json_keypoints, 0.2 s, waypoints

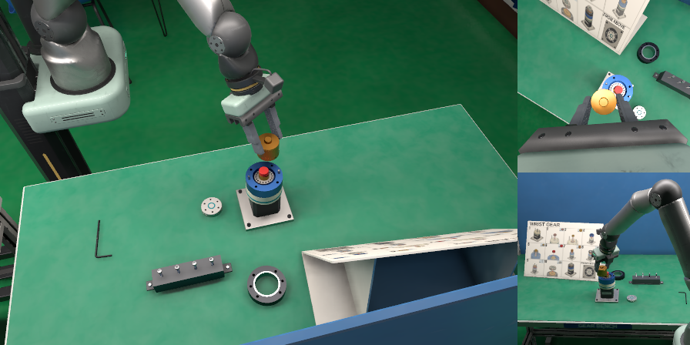R 430 -402 182, 23 -33 -92, -82 -57 0, 45. Camera 291 -962 827, 13 60 -79, 97 -23 -2
{"arm": {"points": [403.2, -362.5, 292.6, 457.2, -383.3, 182.5, 403.5, -420.2, 182.5]}}

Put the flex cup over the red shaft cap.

{"arm": {"points": [386.2, -396.3, 292.7, 436.3, -419.6, 182.7, 391.2, -451.2, 182.6]}}
